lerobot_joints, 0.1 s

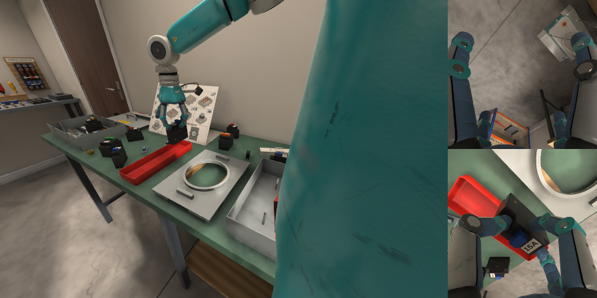R joints 84 67 -104 78 -73 63 111, 515 -427 182, 0 0 -100, 0 100 0, 40, tips 0 -25 121, 20 0 121, 0 29 122, -95 0 109. L joints 96 54 -64 83 -77 106 -37, 494 218 447, 0 0 -100, 0 -100 0, 126, tips 0 73 123, 73 0 123, 0 -73 123, -73 0 123. Torso joints 598. Base. Head -60 30. Camera 122 -78 367, 43 -75 -50, -87 -50 0
{"right_j1.pos": 83.8, "right_j2.pos": 67.2, "right_j3.pos": -104.3, "right_j4.pos": 77.8, "right_j5.pos": -72.8, "right_j6.pos": 63.0, "right_j7.pos": 111.4, "right_grip.pos": 32, "right_thumb_x.pos": 0.0, "right_thumb_y.pos": -24.8, "right_thumb_z.pos": 121.3, "right_index_x.pos": 20.2, "right_index_y.pos": 0.0, "right_index_z.pos": 121.5, "right_middle_x.pos": 0.0, "right_middle_y.pos": 29.0, "right_middle_z.pos": 122.3, "right_ring_x.pos": -94.9, "right_ring_y.pos": 0.0, "right_ring_z.pos": 109.0, "left_j1.pos": 96.0, "left_j2.pos": 53.5, "left_j3.pos": -64.1, "left_j4.pos": 83.2, "left_j5.pos": -76.6, "left_j6.pos": 106.3, "left_j7.pos": -36.9, "left_grip.pos": 100, "left_thumb_x.pos": 0.0, "left_thumb_y.pos": 72.7, "left_thumb_z.pos": 123.1, "left_index_x.pos": 72.8, "left_index_y.pos": 0.0, "left_index_z.pos": 123.1, "left_middle_x.pos": 0.0, "left_middle_y.pos": -72.8, "left_middle_z.pos": 123.1, "left_ring_x.pos": -72.8, "left_ring_y.pos": 0.0, "left_ring_z.pos": 123.1, "t1.pos": 598.2, "forward.pos": 0.0, "left.pos": 0.0, "turn_left.pos": 0.0, "pan.pos": -60.0, "tilt.pos": 30.0}

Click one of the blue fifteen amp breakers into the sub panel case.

{"right_j1.pos": 83.8, "right_j2.pos": 67.2, "right_j3.pos": -104.3, "right_j4.pos": 77.8, "right_j5.pos": -72.8, "right_j6.pos": 63.0, "right_j7.pos": 111.4, "right_grip.pos": 20, "right_thumb_x.pos": 0.0, "right_thumb_y.pos": 13.4, "right_thumb_z.pos": 91.8, "right_index_x.pos": 20.1, "right_index_y.pos": 0.0, "right_index_z.pos": 121.5, "right_middle_x.pos": 0.0, "right_middle_y.pos": -22.2, "right_middle_z.pos": 74.4, "right_ring_x.pos": -95.2, "right_ring_y.pos": 0.0, "right_ring_z.pos": 108.8, "left_j1.pos": 96.0, "left_j2.pos": 53.5, "left_j3.pos": -64.1, "left_j4.pos": 83.1, "left_j5.pos": -76.6, "left_j6.pos": 106.4, "left_j7.pos": -36.9, "left_grip.pos": 100, "left_thumb_x.pos": 0.0, "left_thumb_y.pos": 72.7, "left_thumb_z.pos": 123.1, "left_index_x.pos": 72.8, "left_index_y.pos": 0.0, "left_index_z.pos": 123.1, "left_middle_x.pos": 0.0, "left_middle_y.pos": -72.8, "left_middle_z.pos": 123.1, "left_ring_x.pos": -72.8, "left_ring_y.pos": 0.0, "left_ring_z.pos": 123.1, "t1.pos": 598.2, "forward.pos": 63.8, "left.pos": 0.0, "turn_left.pos": -0.1, "pan.pos": -59.9, "tilt.pos": 29.9}
